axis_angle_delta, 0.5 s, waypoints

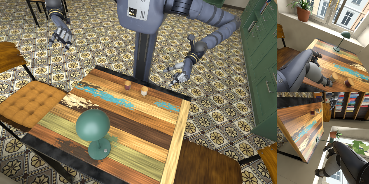R 506 -241 968, 79 0 -62, 0 100 0, 48, tips 15 4 125, 15 90 125, 6 44 74, -10 40 65, -22 39 59. L 382 286 896, 40 -72 -57, -87 -49 0, 62, tips 15 6 125, 15 -100 126, 6 -43 74, -10 -40 66, -21 -39 59. Camera 959 320 1374, -65 -20 -74, -38 92 9

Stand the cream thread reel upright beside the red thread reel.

done
